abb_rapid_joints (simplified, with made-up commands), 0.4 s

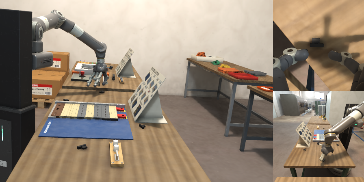R joints -16 75 -51 75 33 67 132, 676 -180 50, -9 -12 -99, -98 19 6, 43, tips 0 -34 158, 30 124 158, 0 32 160, -30 124 157. Torso joints 907. Base. Camera -1312 -1025 541, 94 26 -23, 29 -95 9
MoveAbsJ [-16.1,74.8,-50.8,75.3,33.0,67.2,132.4], v10, fine, tool0;
g_MoveTo 42.8;
Set_thumb [0.0,-34.0,158.0];
Set_index [30.3,123.8,157.9];
Set_middle [0.0,32.0,160.3];
Set_ring [-30.3,124.4,156.7];
Set_torso [907.4];
Set_base [0.0,0.0,0.0];

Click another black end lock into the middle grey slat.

MoveAbsJ [-16.2,75.1,-50.9,75.2,33.6,66.4,132.9], v10, fine, tool0;
g_MoveTo 42.7;
Set_thumb [0.0,-33.4,158.0];
Set_index [30.3,124.8,157.2];
Set_middle [0.0,32.1,160.3];
